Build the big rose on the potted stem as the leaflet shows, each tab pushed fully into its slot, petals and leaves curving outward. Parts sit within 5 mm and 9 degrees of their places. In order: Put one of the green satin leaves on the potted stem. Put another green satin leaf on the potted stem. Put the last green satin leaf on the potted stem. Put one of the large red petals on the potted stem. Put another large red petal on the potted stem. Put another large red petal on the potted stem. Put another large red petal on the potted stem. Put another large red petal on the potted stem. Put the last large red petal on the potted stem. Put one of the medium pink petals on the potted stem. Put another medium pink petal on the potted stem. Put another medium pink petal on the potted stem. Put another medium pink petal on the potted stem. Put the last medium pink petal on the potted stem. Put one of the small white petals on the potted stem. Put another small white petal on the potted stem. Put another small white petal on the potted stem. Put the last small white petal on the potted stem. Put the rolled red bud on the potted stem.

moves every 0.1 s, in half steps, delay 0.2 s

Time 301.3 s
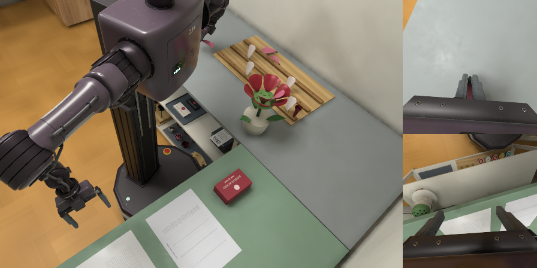C554 R430749340536591478582481554110e426625321 L516750587473595516554502584009e520613557

L471520486500508500500e374540498
L476518481497504501500e388544490
L480516483499504502500e424536488
L488512488499504502500e457524491
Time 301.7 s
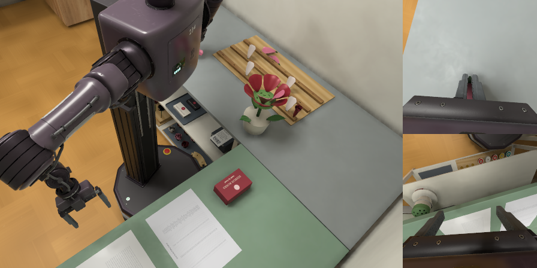C554 R430749340536591478582481554110e426625321 L506758582475595519564502577009e505619558

Le480514495
hold
hold
L500500500
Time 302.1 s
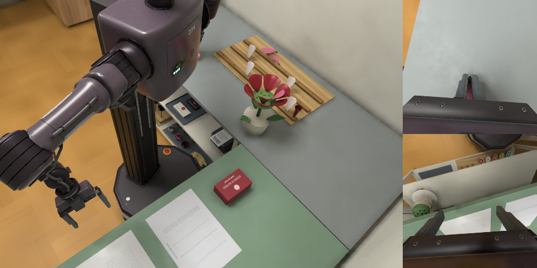C554 R429749340536591478582481554110e426625321 L503760580474595519566503575009e493625556

R500498500 L500498500
R500488500e497488501 L500488500e500488500
R500474500e497472501 L500474500e500474500
R500462500e500462500 L500462500e500462500
R502452501e505456499 L503452499e500452500
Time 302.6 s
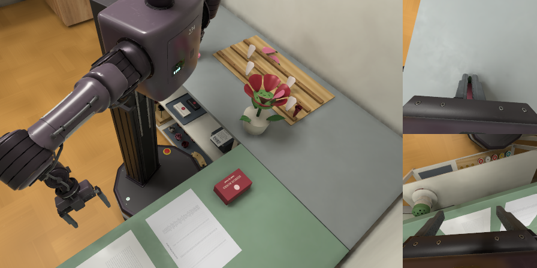C554 R429748340536591478582481554110e426624321 L503759580474595519566503575009e493624556

R503450499e505452499 L501448498e498450499
R501454498e503454499 L500452500e498454499
R500458500e500458500 L500458500e500458500
R500460500e499460502 L501460498e502460501
